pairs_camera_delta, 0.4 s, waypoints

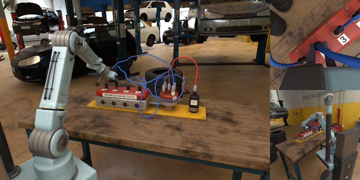R -133 -68 1251, 57 49 66, 65 22 -73, 19. Base. Camera 529, -5 -94 -33

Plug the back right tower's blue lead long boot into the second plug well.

position x=+0 y=+6 z=+2 rotation rx=-0.4 ry=-0.1 rz=+0.3 grip=-19 | base forward=+0 left=+0 turn_left=+0.0
